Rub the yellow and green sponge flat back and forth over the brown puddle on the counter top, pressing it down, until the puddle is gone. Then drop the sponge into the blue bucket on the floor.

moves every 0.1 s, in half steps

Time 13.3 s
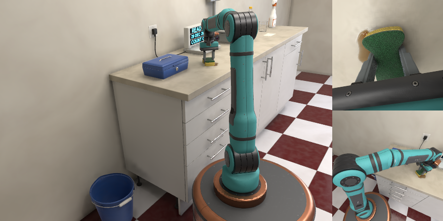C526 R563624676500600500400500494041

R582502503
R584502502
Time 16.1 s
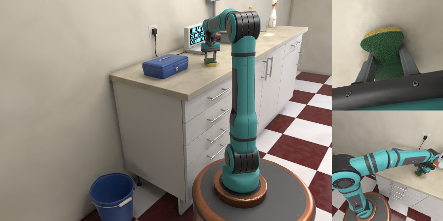C526 R562625671501600500400501494041

R464502496
hold
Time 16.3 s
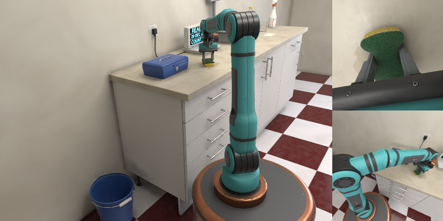C526 R559625670501600500400501494041

hold
hold
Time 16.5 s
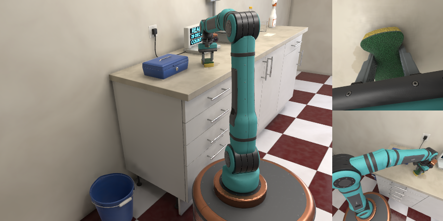C526 R559625670501600500400501494041

hold
R500472498
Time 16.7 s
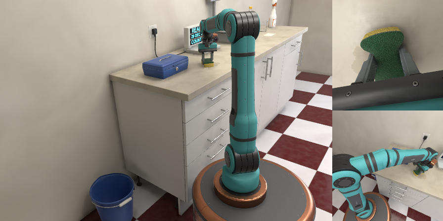C526 R558625670501600500400501494041

R498442498
R494398494
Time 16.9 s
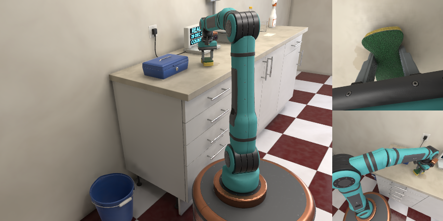C526 R558620670500600500400500494041

R483368487
R461354472
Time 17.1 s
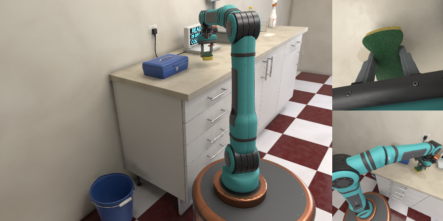C526 R557609669500600500400500494041

R432360455
R399390436
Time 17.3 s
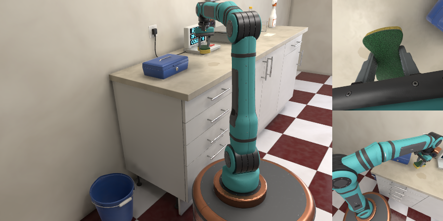C526 R551598666500600500400500494041

R377424423
R362458412
